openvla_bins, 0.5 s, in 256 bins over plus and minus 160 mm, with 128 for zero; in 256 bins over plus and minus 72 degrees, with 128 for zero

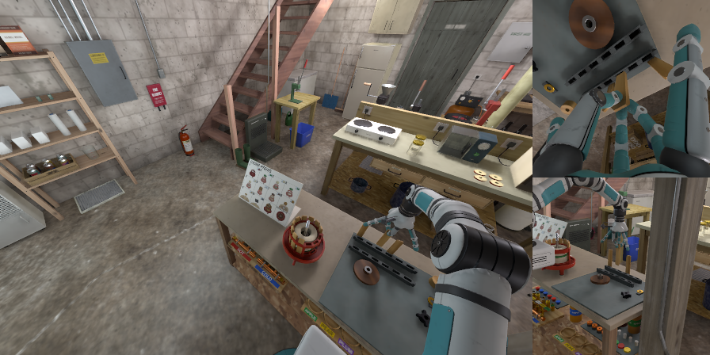R 588 257 843, 1 75 66, 61 -53 60, 8, tips 0 -11 147, 104 -34 137, 7 11 146, -7 10 147, -104 -34 136. Base. Camera 954, 0 -75 -66

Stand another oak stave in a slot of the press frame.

28 97 88 128 112 114 0 128 128 128 127 128 129 128 128 128 128 128 128 136 130 132 128 128 128
